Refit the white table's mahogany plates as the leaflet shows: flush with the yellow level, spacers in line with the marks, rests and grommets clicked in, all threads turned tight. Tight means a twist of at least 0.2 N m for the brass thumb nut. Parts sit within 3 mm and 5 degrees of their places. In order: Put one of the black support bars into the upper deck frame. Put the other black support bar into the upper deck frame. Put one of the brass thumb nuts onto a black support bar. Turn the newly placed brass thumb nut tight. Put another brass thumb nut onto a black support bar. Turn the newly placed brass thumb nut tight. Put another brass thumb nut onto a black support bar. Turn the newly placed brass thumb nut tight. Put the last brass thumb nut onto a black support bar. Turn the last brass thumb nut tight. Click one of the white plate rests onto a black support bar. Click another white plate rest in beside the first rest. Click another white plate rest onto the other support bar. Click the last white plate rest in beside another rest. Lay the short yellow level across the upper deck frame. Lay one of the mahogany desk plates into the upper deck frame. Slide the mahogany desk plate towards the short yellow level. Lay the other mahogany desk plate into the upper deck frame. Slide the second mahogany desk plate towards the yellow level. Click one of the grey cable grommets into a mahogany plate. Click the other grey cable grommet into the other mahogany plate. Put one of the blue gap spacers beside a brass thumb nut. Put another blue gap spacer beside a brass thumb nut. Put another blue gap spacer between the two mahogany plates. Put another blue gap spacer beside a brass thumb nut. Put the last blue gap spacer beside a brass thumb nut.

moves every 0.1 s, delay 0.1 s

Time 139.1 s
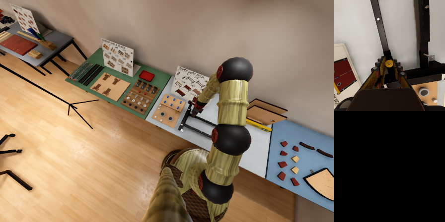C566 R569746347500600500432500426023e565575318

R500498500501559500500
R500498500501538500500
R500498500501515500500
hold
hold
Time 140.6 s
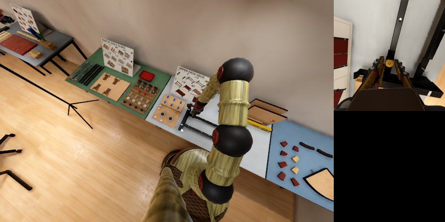C566 R569745347500600500492500400033e566575317

R501498499500437500500
R501499499500437500500
R501499499500437500500
R500498499500437500500
R500498499500436499500
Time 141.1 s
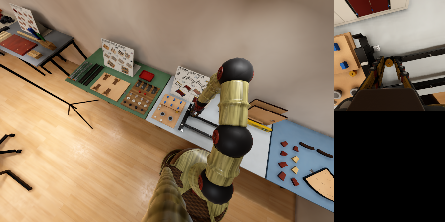C566 R569745347500600500580500440033e566575317

R500498499500436499500
R500499498500437500500
R501499499500437500500
R501499498500437500500
R500498499500436499500
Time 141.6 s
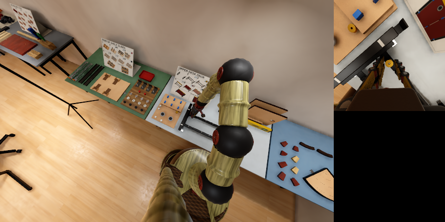C566 R569745347500600500583500556033e566575317

R500498498500436499500
R500498499500437500500
R501498499500437500500
R501498499500437500500
R500498498500437500500
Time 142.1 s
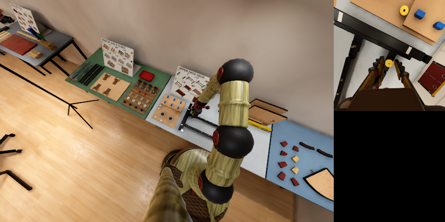C566 R570745347500600500486500599033e566575317

R500498499500437500467
R500498499501436499500
R500499499501440499500
R500499498500462500500
R501498499500485500500
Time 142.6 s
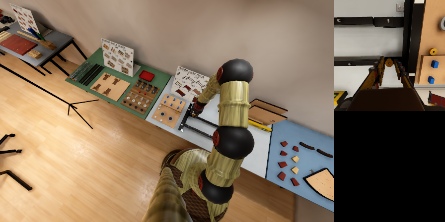C566 R569745347501600500406500535029e566575316

hold
hold
hold
hold
R501498499500525500500
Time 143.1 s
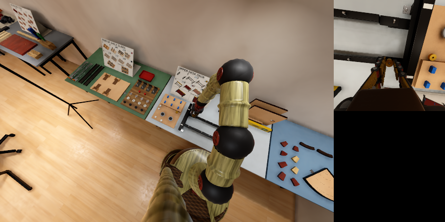C566 R569745347500600500404500530023e566575316

R501498499500550501500
R501498499500563501500
R501498499500563501500
R500498499501563500500
R500498499501563500500
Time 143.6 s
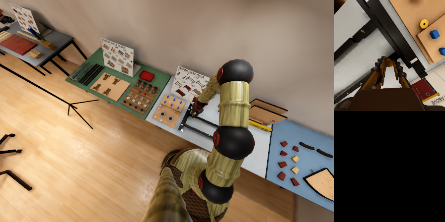C566 R570746347500600500463500593023e566576316

R500498499501564501500
R500498499501564501500
R500498499501563501500
R500498499501563500500
R500497499501564500500
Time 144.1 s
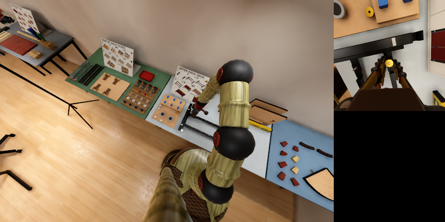C566 R569746347500600500567500574023e566576316

R500497499501564501500
R500497500501563501500
R500497500501563501500
R500497500501563501500
R500497500501564500500
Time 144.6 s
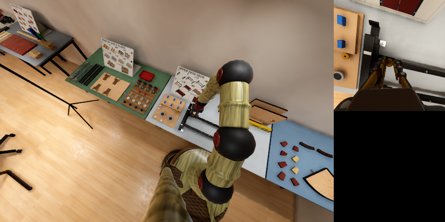C566 R569746347500600500596500471023e566576316

R501497500501564501500
R501497500501564501500
R501497500501563500500
R501497500501563500500
R501497500501563500500
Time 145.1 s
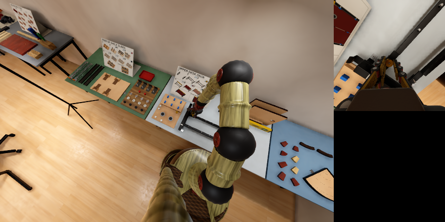C566 R569746347500600500516499401023e566576316

R501497500501564500500
R501497499501564500500
R501497499501564500510
R501497499501563500509
R501497499501559500500
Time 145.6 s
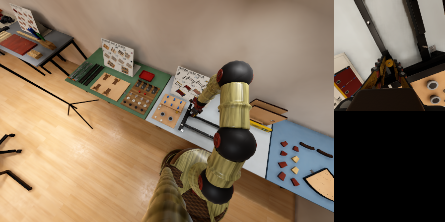C566 R569746347500600499418500443023e566576315

R501497499501539500500
hold
hold
hold
R500499498500500500500
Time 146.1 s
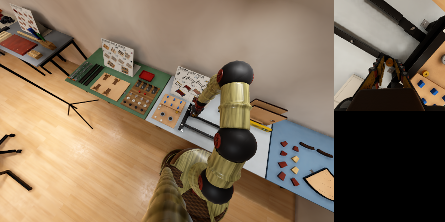C566 R569745347500600500401500485032e566576315

hold
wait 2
R501498499500475500500
R501498499500450500500
R500498499500437499500
R500498498500437499500
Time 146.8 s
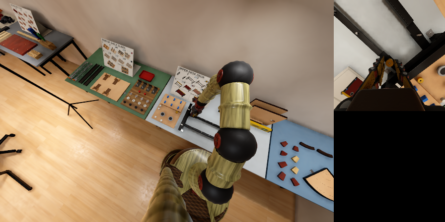C566 R569745347500600500411500453032e566576315

R500498498500437500500
R501498498500437500500
R501499499500436500500
R500499499500436500500
R500499499500437500500
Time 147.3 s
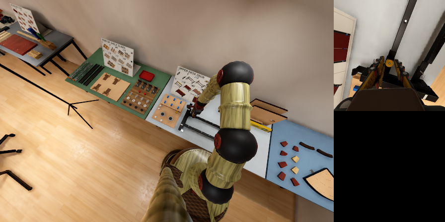C566 R569745347500600500503500400032e566576314

R500498499500437499500
R501498499500437499500
R501498498500437499500
R501498498500437500500
R500498499500436500500
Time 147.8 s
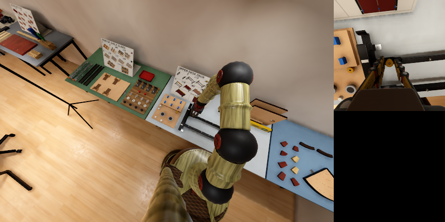C566 R569745347500600500591500459032e566576314

R500498499500436500500
R500499499500437499500
R501499499500437499500
R500498499500437499500
R500498499500436500500
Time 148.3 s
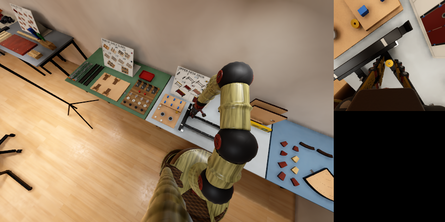C566 R569745347500600500576500565032e565576314

R500498498500436500500
R501499498500437500500
R501498499500437499500
R500498499500437499500
R500498499500437500468
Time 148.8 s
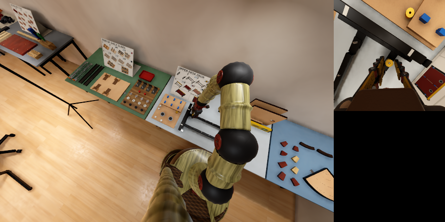C566 R569745347500600500475500597032e565576314

R500498498500437500500
R501498499500441500500
R500498499500461500500
hold
R501498498
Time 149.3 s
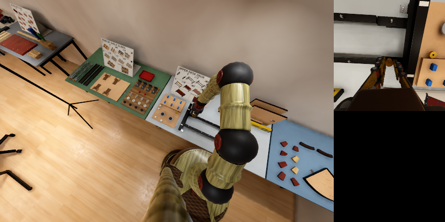C566 R569745347500600500405500532024e565576314

hold
R501498498500500500500
hold
hold
R501498498500525500500
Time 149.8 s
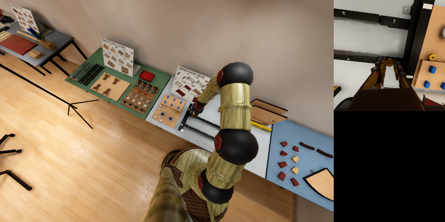C566 R569745347500600500404500529023e566576314

R501498498500550500500
R501498498501563500500
R500498498501563500500
R500498498500563501500
R500498498500564501500
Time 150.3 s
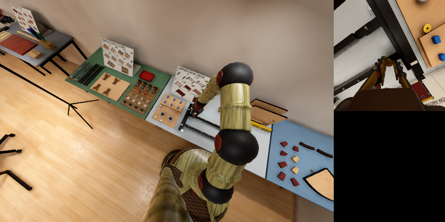C566 R570745347501600500452500588023e565576313

R500498498501564501500
R500498499501563500500
R500498499501563501500
R500498499501564501500
R500498499501564501500
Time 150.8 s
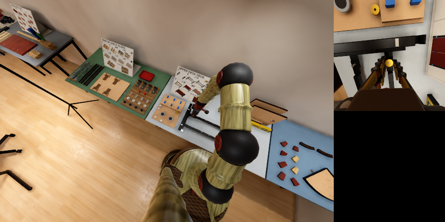C566 R569745347500600500559500581023e565576313

R500498500500563500500
R500498500500563500500
R500498500501563501500
R500498500501564501500
R500498500501564501500
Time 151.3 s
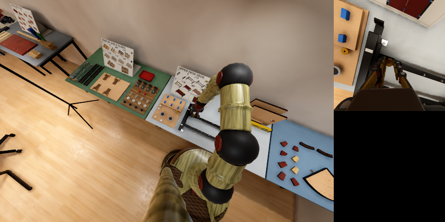C566 R569745347500600499598500483023e565577313

R500498500501564501500
R501498500501563500500
R501498500501563500500
R501498500501564500500
R501498500501564500500
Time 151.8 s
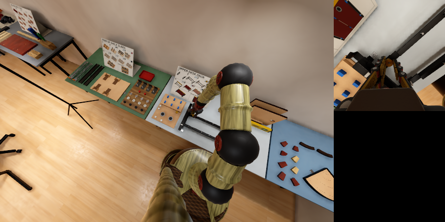C566 R569746347500600499527499404023e565577313

R501498500501563500500
R501498499501563500500
R502498499501564500510
R502498499501564500509
R501498499501560500500
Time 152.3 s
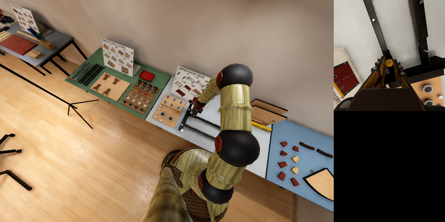C566 R569746347500600499425499434023e566577313

R501498499501539500500
R501498498
hold
hold
R500498499
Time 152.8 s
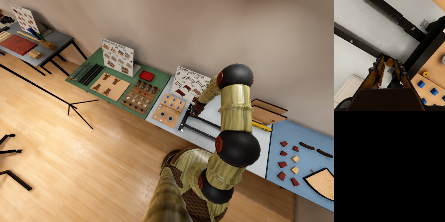C566 R569745347500600500401500485032e565577312

hold
hold
R501498498500476499500
R501498498500451499500
R500498499500437500500
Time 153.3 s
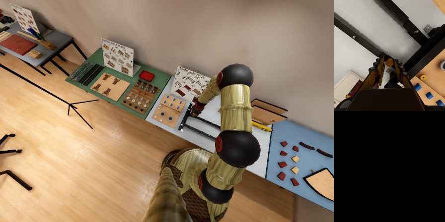C566 R569745347500600500407500464032e565577312

R500499499500436500500
R500499499500437500500
R500498498500437500500
R501498498500437500500
R501498498500437499500
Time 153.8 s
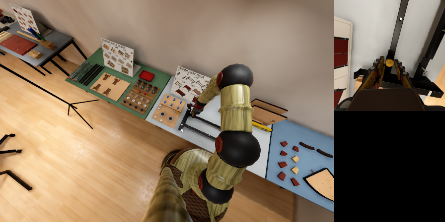C566 R569745347500600500492500400032e565577312

R501499499500437499500
R500498499500436500500
R500499499500436500500
R500498499500437500500
R500498498500437499500
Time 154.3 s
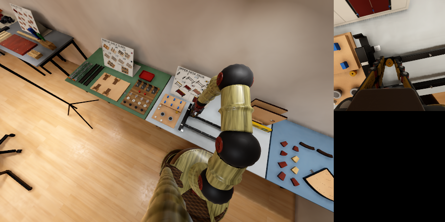C566 R569745347500600500580500440032e565577312

R501498498500437499500
R501499498500436499500
R501499499500436500500
R500498499500437500500
R500498499500437500500
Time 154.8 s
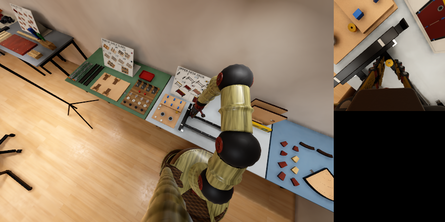C566 R570745347500600500583500556032e565577312

R500498499500437499500
R500498499500437499500
R500498499500437500500
R501498499500436500500
R501499499500436500500
